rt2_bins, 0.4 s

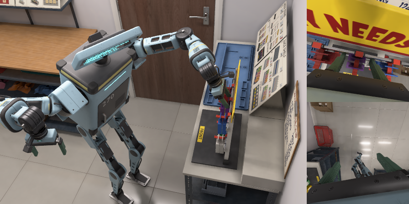R 219 -508 434, 0 -1 -100, -82 -57 1, 110. L 660 239 307, 46 17 -87, 35 -94 0, 70. Base. Camera 1097 -832 1448, -47 54 -70, 81 58 -10

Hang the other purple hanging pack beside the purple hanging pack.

0 128 128 128 128 128 128 0 125 127 128 128 128 128 92 128 128 128
